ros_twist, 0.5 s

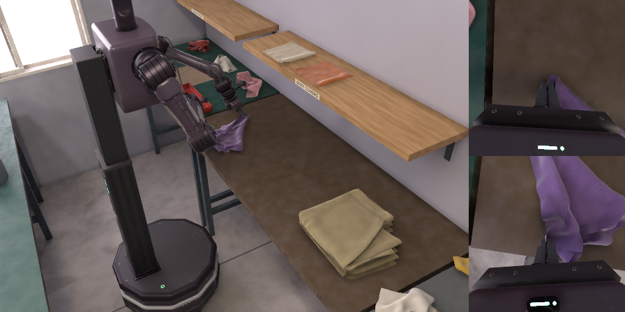R 320 96 37, 34 4 -94, 24 -97 4, 2. L 567 164 16, 42 -7 -91, -9 -100 3, 2. Base. Camera -274 -1549 1176, 33 73 -59, 89 -46 -7

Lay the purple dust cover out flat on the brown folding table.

right_twist: {linear: {x: 0.000, y: 0.000, z: 0.000}, angular: {x: 0.00, y: 0.00, z: 0.00}}
right_gripper: {position: 0.000}
left_twist: {linear: {x: 0.001, y: 0.001, z: 0.031}, angular: {x: 0.00, y: 0.00, z: 0.00}}
left_gripper: {position: 0.000}
cmd_vel: {linear: {x: 0.000, y: 0.000}, angular: {z: 0.000}}
